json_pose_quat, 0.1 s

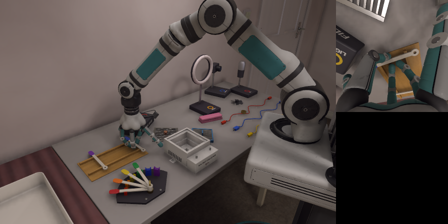R 635 72 23, 0 0 -100, 11 99 0, 19, tips 0 -17 147, 113 -36 129, 11 15 147, -10 14 147, -113 -37 129. Base. Camera 119 756 611, 41 -79 -46, -89 -46 0
{"arm": {"position": [0.635, 0.072, 0.023], "rotation": [0.001, -0.055, -0.999, -0.002], "gripper": 0.019, "thumb": [0.000, -0.017, 0.147], "index": [0.113, -0.036, 0.129], "middle": [0.011, 0.015, 0.147], "ring": [-0.010, 0.014, 0.147], "little": [-0.113, -0.037, 0.129]}, "base": [0.000, 0.000, 0.000]}

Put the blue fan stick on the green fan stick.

{"arm": {"position": [0.635, 0.072, 0.021], "rotation": [0.000, -0.055, -0.998, -0.002], "gripper": 0.010, "thumb": [0.000, -0.013, 0.147], "middle": [0.007, 0.010, 0.146], "ring": [-0.007, 0.010, 0.146]}}
